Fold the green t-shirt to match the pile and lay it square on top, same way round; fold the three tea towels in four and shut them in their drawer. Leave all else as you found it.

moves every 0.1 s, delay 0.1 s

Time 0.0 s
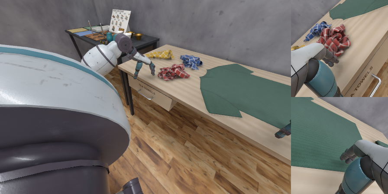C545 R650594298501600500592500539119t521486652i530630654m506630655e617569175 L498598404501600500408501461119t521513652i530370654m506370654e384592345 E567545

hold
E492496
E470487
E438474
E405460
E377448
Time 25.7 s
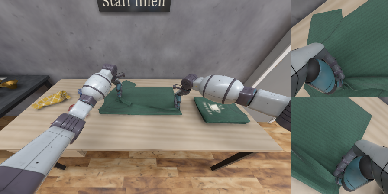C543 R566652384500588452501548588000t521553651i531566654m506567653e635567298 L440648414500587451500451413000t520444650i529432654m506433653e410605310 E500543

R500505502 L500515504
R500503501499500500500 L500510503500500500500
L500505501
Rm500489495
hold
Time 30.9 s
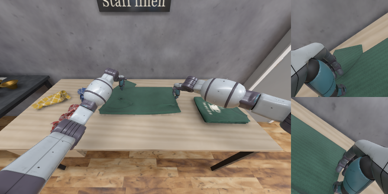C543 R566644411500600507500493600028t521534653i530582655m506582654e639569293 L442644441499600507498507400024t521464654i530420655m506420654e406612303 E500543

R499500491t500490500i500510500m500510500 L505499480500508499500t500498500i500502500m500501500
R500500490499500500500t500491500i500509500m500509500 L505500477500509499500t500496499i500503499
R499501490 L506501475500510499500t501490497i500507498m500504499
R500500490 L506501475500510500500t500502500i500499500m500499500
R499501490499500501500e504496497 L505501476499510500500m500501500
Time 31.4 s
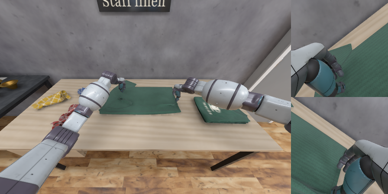C543 R566644407500600506500494600054t521521653i530595655m506595654e642569290 L445644429501600508482508402007t522453651i530428653m506423654e398616295 E500543

R499500491 L506501476499510499500
R500501491499500500500 L506502477499511499500t500503501
R500502491498500500500 L506502477499511499500
R500502492 L505501478500510499500
R500503492 L506503477500510499500
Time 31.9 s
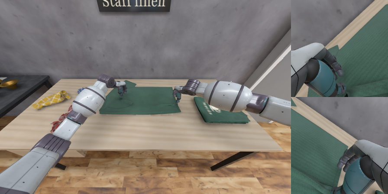C543 R566645402499600504500496600054t521521653i530596655m506596654e644567288 L449645417502600507464508407017t521461653i530423654m506423654e391619287 E500543

R500505492499500500500 L506506476499511500500
R499509493498500500500 L507510477499511500500
R499514494 L506514480499510500500
R500517496498500500500 L503515488499507499500
R500515499 L501514496499504499500
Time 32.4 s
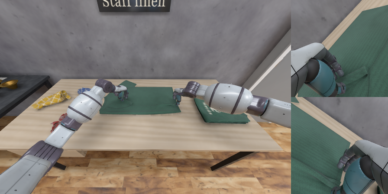C543 R565650398499600502500498600054t521521653i530596655m506596654e644569288 L452650405503600507447507415017t521461653i530423654m506423654e386621281 E500543

R500513500499500500500 L500511500
R500511500 L500508500
L500504500
R500501500
hold
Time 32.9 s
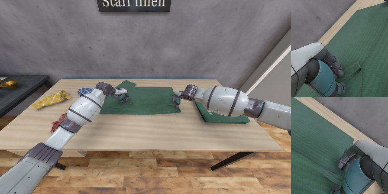C543 R565655398499600501500499600054t521521653i530596655m506596654e643571288 L452654404504600506445507416017t521461653i530423654m506423654e386622280 E500543

hold
hold
L500502501
L500504501
L500505500
L501504500
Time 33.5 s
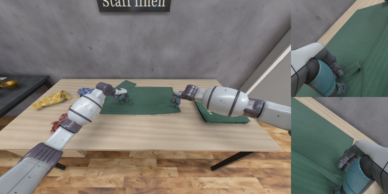C543 R565655398499600501500499600054t521521653i530596655m506596654e643571288 L452655405504600506446507416017t521461653i530423654m506423654e386622280 E500543

hold
L500502500m500500501
Li500500501
hold
L501501501t500505500i500496500m500495500
L501501502t500506501i500495500m500494500
L502501503
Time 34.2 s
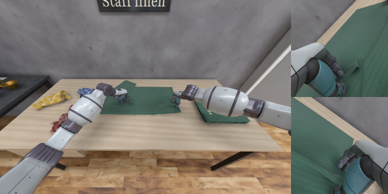C543 R565655398500600501500499600054t521521653i530596655m506596654e643571288 L452655405504600506446507416021t521463653i530421655m506421654e387622280 E500543

L502501503t500507500i500493500m500494500
L502501503t500506500i500495500m500496500
L502501503t500509500i500492500m500496500
L502501504t501506500i500497500m500499500
L502501504t501508500i500497500m500497500
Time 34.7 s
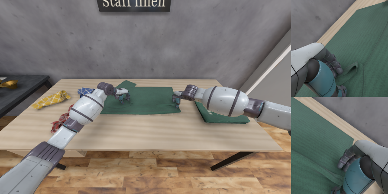C543 R565655398500600501500499600054t521521653i530596655m506596654e643571288 L454655407504600506445507416038t521471653i530412655m506414654e388622282 E500543

L502501503m500497500
L502501503t501508500i500496500m500494500
L502501503i500498500m500496500
L502501503t501509500i500495500m500494500
L502501503t500506500i500497500m500497500
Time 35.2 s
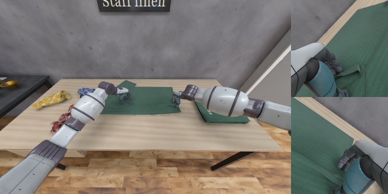C543 R565655398500600501500499600054t521521653i530596655m506596654e643571288 L455655408504600506445507416051t522479653i530408655m506408655e390622284 E500543

L502501503t500508500i500494500m500495500
L502500503501500500500t500505501i500497500m500497500
L502501503t501507501i500495500m500495500
L502501503t501504501i500497500m500497500
L502501503t501507500i500495500m500495500
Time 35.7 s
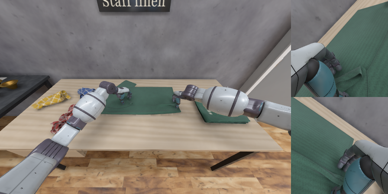C543 R565655398500600501500499600054t521521653i530596655m506596654e643571288 L456655410504600506445507417066t521487653i530401655m506401655e391621285 E500543

L501501504t501504500
L501501504t501506499i500494500m500494500
L501501502t501509499i500492500m500492500
L501501501t500509499i500493500m500493500
hold
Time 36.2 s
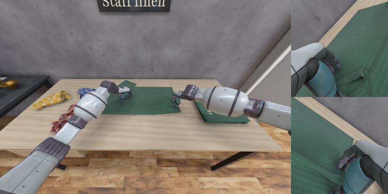C543 R565655398500600501500499600054t521521653i530596655m506596654e643571288 L457655412504600506445507417083t522496653i530392655m506392655e392621286 E500543

hold
Lt500502500
Lt500500501
Lt500499501
Rt501503500i500499500m500499500 Lt500498500
R500502501t501504500i500495500m500495500 Lt500498500
R500503501t501508499m500498499 Lt500498500
R500502501t500501500i500499500m500499500 Lt500497500
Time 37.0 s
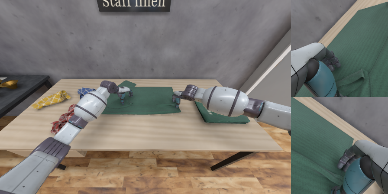C543 R565655398499600501500499600049t522524653i530593655m506593654e643572288 L457655412504600506445507416088t522498653i530390655m506390655e392621286 E500543

Rt500502500i500498500m500498500
R500500501t500502500i500495500m500496500 Lt500497500
Ri500495500m500495500 Lt500497500
Rt500506499i500496499m500498500
Rt501521495i500488497m500494498
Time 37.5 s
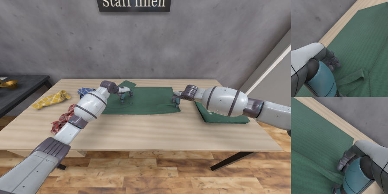C543 R565655398500600501500499600040t522527653i530587655m506589654e642572288 L457655412504600506445507416085t522495653i530390655m506390655e392621286 E500543

Rt503534490i500479494m500490497
Rt503531490i500480494m500489497
Rt502520493i500486496m500490498
R500501501t502515494i499487496m500492498
Rt502516493i499485495m500493499
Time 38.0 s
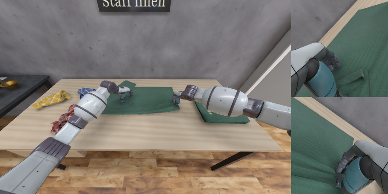C543 R565655398499600501500499600001t524553647i530573651m506576651e642572288 L457655412504600506445507416085t522495653i530390655m506390655e392621286 E500543

R500500502t501514495i499486496 Lt499498501
Ri500485496
Rt502517493i500483494m501494499
R500501501t502520492i500481493m501493499
Rt502523490i499479492m501492498
R500501501t502525489i499478491m500491497 Lt500499500
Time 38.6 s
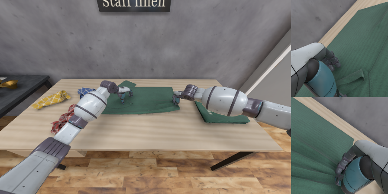C543 R565655399500600501500499600000t524553649i530572654m507571652e642572289 L457655412504600506446507416084t521494654i530390655m506390655e392621286 E500543

R500501501t502526488i499477490
R500501501m500491496
R500501501i499476490
Rt502527487m501491496 Lt500499499
R500501501
Rt502527487m500490496
Ri497475489m500490496
hold
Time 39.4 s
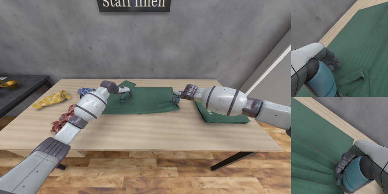C543 R565655399500600501500499600000t525553650i532572654m506570653e642572289 L457655412504600506445507416084t521494653i530390655m506390655e392621286 E500543

Rt502528487
hold
Lt500500501
Ri499474489m501490496
L500500500t500496501i500501500m500501500
R500500500t503529486 L500498500500499500500t500493500i500504500m500505500
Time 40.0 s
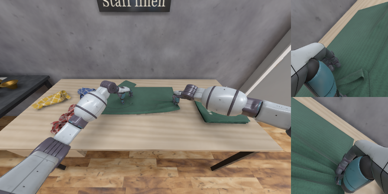C543 R565655399499600501500499600000t522553650i526573654m506570653e642572289 L457655412504600506445507416084t521494654i530390655m506390655e392621286 E500543

R501498500499500500500i503473489m500490495 L500495501500498500500t500490500i500507500m500508500
R501496499 L500490502500498500500t500491500i500510500m500510500
R501495499m500489495 L500487503500497500500t500491500i500511500m500511500
R500494498 L499485503500496500500t500491500i500511500m500511500
R500494498500501499500t504530485 L499486504500496500500t500492500i500510500m500511500
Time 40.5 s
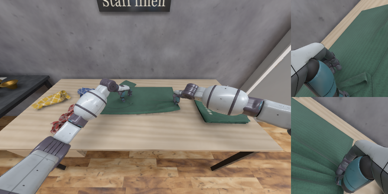C543 R566653399499600500500500600000t522552650i526572655m505569653e642571289 L456650412503600506450507414055t521480654i530404655m506405655e392620287 E500543

R500494498 L498486505500495500500t500491500i500510500m500511500
R500495498499500500500i502473488 L498488506500494500500t500490500i500506500m500505500
R501495497 L497489507500493500500t500496500i500506500m500505500
R501495497t503531485 L496490509500492500500t500496500
R500495497 L495489510500492500500t500497499i500503499
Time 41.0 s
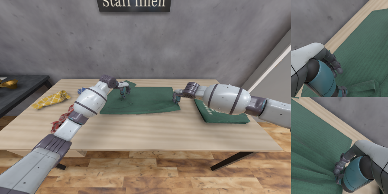C543 R566650397500600499501501600000t523555650i537567654m505566652e644569288 L455643416503600506460507408034t522470654i530416655m506416655e394619290 E500543

R499496497i492478490m501492496 L493490511500492500500t501488497i500507498m500504498
R499497497t504528486 L493492511500492500500t500499500i499500500m500500499
R500498497m501491496 L494494511500493501500i500498501m500499501
R500498498t504529486 L495496509500495501500m500498501
L497498506501497500500
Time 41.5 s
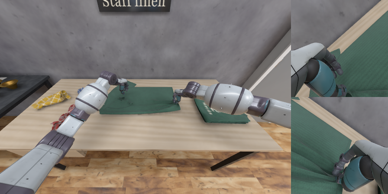C543 R566649396500600499500501600000t522556650i537566654m505566652e644569287 L452639422502600506473507404030t522467653i530417655m506417655e396617293 E500543

Ri492478490m501490496 L498499503501498500500
R500500499t504529485i492478489
Ri493477489
Rt506529485i495475488m502489495
hold
hold
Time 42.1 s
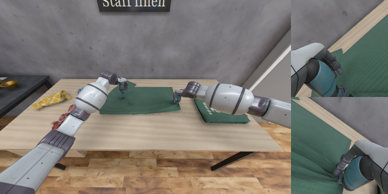C543 R566648395500600499501501600000t521557650i533567655m505567653e644568287 L451639422502600507474507404030t521467654i530417655m506417654e397617294 E500543

R500498497
R500496494
R501494489
R501493486
R501493484
R500494482
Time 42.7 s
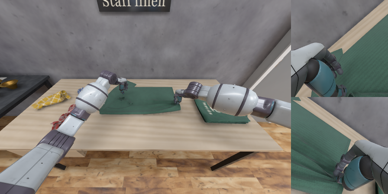C543 R566646390500600500501500600000t521557650i533567655m505567653e648567283 L451639422502600507474507404030t521467654i530417655m506417654e396617294 E500543

R501496481
R500497482501500500500
R500499482
R500501481e507495491
R501502481
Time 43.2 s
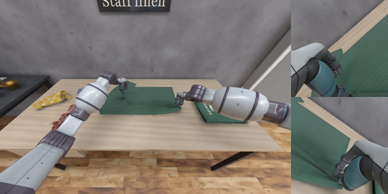C543 R566644381500600501501499600000t521557650i533567655m505567653e652566277 L451639422502600507474507404030t521467654i530417655m506417654e397617294 E500543

R501502482
R501504481
R501505481499499500500
R501505483
R500505486
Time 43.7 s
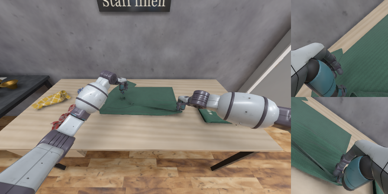C543 R567646370500600500500500600000t521557650i533567655m505567653e655565271 L451639422502600507474507404030t521467654i530417655m506417654e397617293 E500543

R500505489
R500504492
R500502495
hold
R500500500
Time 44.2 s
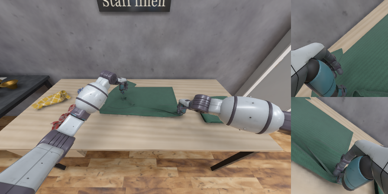C543 R567648366500600500500500600000t521557650i533567655m505567653e656565269 L451639422502600507474507404030t521467654i530417655m506417654e397617293 E500543

hold
hold
R500500503499500500500
R500500507
R500501511498501500500
R500501512497501499500
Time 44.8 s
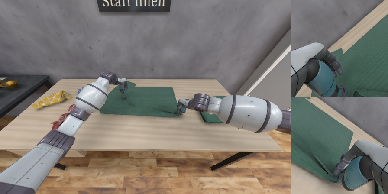C543 R567648369500600498500502600000t521557650i533567655m505567653e655566272 L451639422502600507474507404030t521467654i530417655m506417654e397617294 E500543

R499501513496500499500
R499502514496500500500
R500504514496500500500
R500507513496500500500
R500509511496500500500
